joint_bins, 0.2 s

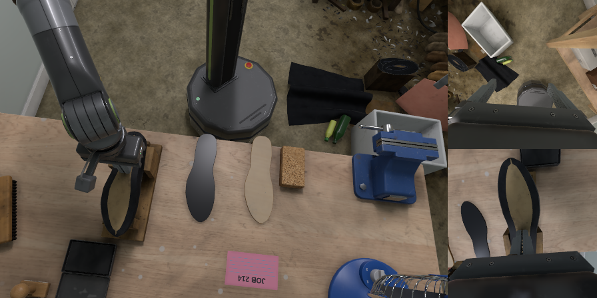R joints -17 75 80 -104 67 -148, 321 -674 121, 6 -6 -100, -70 -71 0, 2. L joints 44 8 52 10 -95 5, 641 234 75, 0 0 -100, 0 -100 0, 110. Torso joints 892. Camera 571 -645 729, -23 27 -94, 63 78 7

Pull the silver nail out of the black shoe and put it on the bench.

121 131 134 126 116 134 0 128 128 128 128 128 128 255 128
